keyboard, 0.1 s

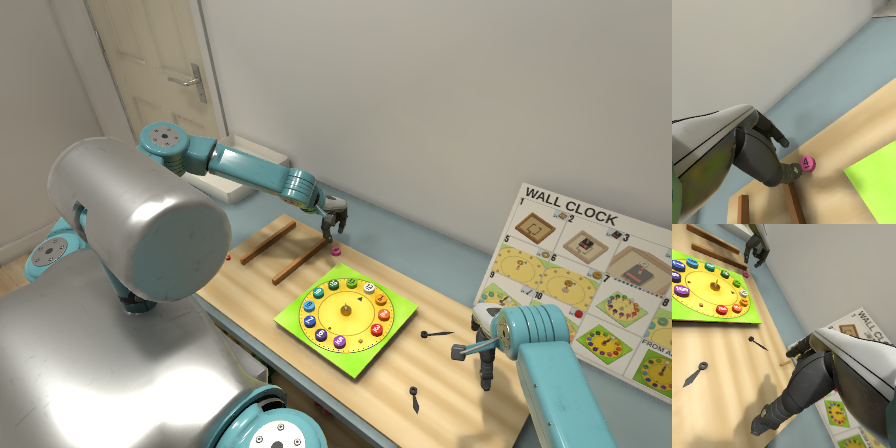R 221 653 450, 0 100 1, 9 0 100, 71, tips 15 -12 123, 15 104 124, 6 44 74. L -33 721 861, 0 100 -1, -57 -1 -82, 18, tips 15 -24 124, 15 -70 126, 6 -43 74. Base. Camera 801, -3 62 78, 100 4 0

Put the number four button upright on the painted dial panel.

R> x3 thumb 0 4 1 index 0 -4 1 L> f3 index 0 -1 0
